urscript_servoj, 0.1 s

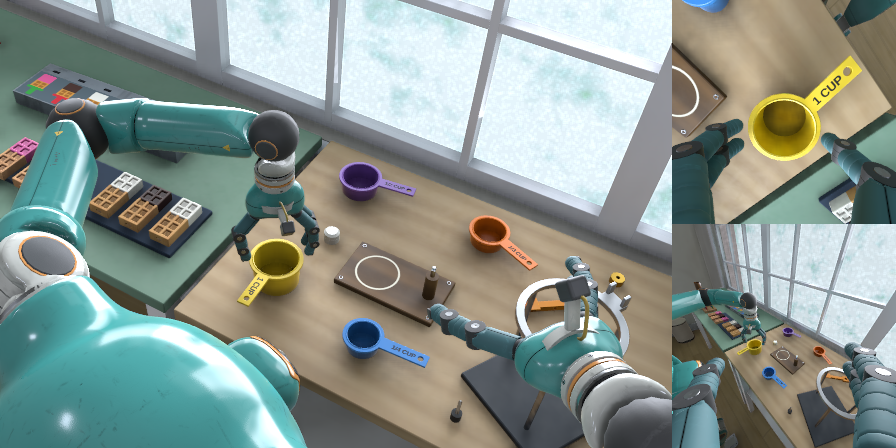R joints 45 69 46 135 -64 89 -75, 293 -226 409, 57 73 -37, 81 -57 11, 126, tips 0 -75 146, 12 74 147, -12 74 147. L joints 75 63 -52 116 -92 98 -150, 420 197 77, 1 0 -100, -80 60 -1, 85, tips 0 50 146, 12 -52 147, -12 -52 147. Torso joints 469. Base. Camera -209 -359 988, 58 40 -71, 61 -79 5
servoj([0.7920, 1.2051, 0.7997, 2.3646, -1.1136, 1.5562, -1.3066]) # right
rq_move(0) # right
set_thumb([0.000, -0.075, 0.146]) # right
set_index([0.012, 0.074, 0.147]) # right
set_middle([-0.012, 0.074, 0.147]) # right
servoj([1.3139, 1.1028, -0.9025, 2.0213, -1.6105, 1.7186, -2.6100]) # left
rq_move(82) # left
set_thumb([0.000, 0.050, 0.146]) # left
set_index([0.012, -0.052, 0.147]) # left
set_middle([-0.012, -0.052, 0.147]) # left
set_torso([0.469])
set_base([0.000, 0.000, 0.0000])

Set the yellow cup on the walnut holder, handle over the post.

servoj([1.2876, 1.0943, -0.9208, 2.0195, -1.6433, 1.6947, -2.6141]) # left
rq_move(62) # left
set_thumb([0.000, 0.057, 0.145]) # left
set_index([0.012, -0.056, 0.147]) # left
set_middle([-0.012, -0.056, 0.147]) # left
set_base([0.000, 0.000, 0.0001])
